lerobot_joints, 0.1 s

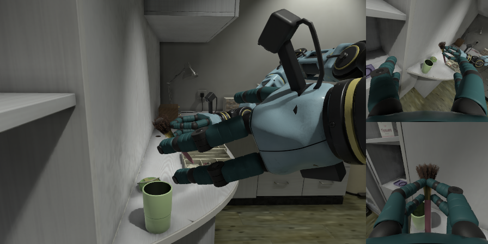R joints 27 96 -61 126 -86 -28 -109, 505 -283 239, 89 45 -7, 45 -89 1, 0, tips 19 -7 131, 19 6 131, -19 15 131, -19 -12 131. L joints 14 18 -12 137 -126 71 -83, 454 29 325, 53 -80 -28, -73 -60 32, 112, tips 19 66 131, 19 -66 131, -19 -66 131, -19 66 131. Torso joints 679. Camera 504 294 399, -3 -97 -22, -100 3 1
{"right_j1.pos": 26.6, "right_j2.pos": 95.7, "right_j3.pos": -60.5, "right_j4.pos": 125.6, "right_j5.pos": -86.2, "right_j6.pos": -27.8, "right_j7.pos": -108.5, "right_grip.pos": 0, "right_thumb_x.pos": 18.6, "right_thumb_y.pos": -7.3, "right_thumb_z.pos": 130.7, "right_index_x.pos": 18.6, "right_index_y.pos": 6.0, "right_index_z.pos": 130.5, "right_middle_x.pos": -18.6, "right_middle_y.pos": 15.0, "right_middle_z.pos": 130.9, "right_ring_x.pos": -18.6, "right_ring_y.pos": -12.3, "right_ring_z.pos": 130.9, "left_j1.pos": 14.4, "left_j2.pos": 17.8, "left_j3.pos": -12.3, "left_j4.pos": 136.7, "left_j5.pos": -125.7, "left_j6.pos": 70.7, "left_j7.pos": -83.0, "left_grip.pos": 100, "left_thumb_x.pos": 18.6, "left_thumb_y.pos": 66.1, "left_thumb_z.pos": 131.0, "left_index_x.pos": 18.6, "left_index_y.pos": -66.2, "left_index_z.pos": 131.0, "left_middle_x.pos": -18.6, "left_middle_y.pos": -66.2, "left_middle_z.pos": 131.0, "left_ring_x.pos": -18.6, "left_ring_y.pos": 66.2, "left_ring_z.pos": 131.0, "t1.pos": 678.5}

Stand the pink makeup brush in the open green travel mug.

{"right_j1.pos": 26.7, "right_j2.pos": 81.6, "right_j3.pos": -60.3, "right_j4.pos": 119.1, "right_j5.pos": -92.1, "right_j6.pos": -35.3, "right_j7.pos": -111.1, "right_grip.pos": 0, "right_thumb_x.pos": 18.6, "right_thumb_y.pos": -5.2, "right_thumb_z.pos": 129.2, "right_index_x.pos": 18.6, "right_index_y.pos": 2.3, "right_index_z.pos": 129.4, "right_middle_x.pos": -18.6, "right_middle_y.pos": 10.9, "right_middle_z.pos": 129.6, "right_ring_x.pos": -18.6, "right_ring_y.pos": -7.0, "right_ring_z.pos": 129.2, "left_j1.pos": 14.3, "left_j2.pos": 17.8, "left_j3.pos": -12.3, "left_j4.pos": 136.7, "left_j5.pos": -125.7, "left_j6.pos": 70.6, "left_j7.pos": -83.1, "left_grip.pos": 100, "left_thumb_x.pos": 18.6, "left_thumb_y.pos": 66.1, "left_thumb_z.pos": 131.0, "left_index_x.pos": 18.6, "left_index_y.pos": -66.2, "left_index_z.pos": 131.0, "left_middle_x.pos": -18.6, "left_middle_y.pos": -66.2, "left_middle_z.pos": 131.0, "left_ring_x.pos": -18.6, "left_ring_y.pos": 66.2, "left_ring_z.pos": 131.0, "t1.pos": 678.5}
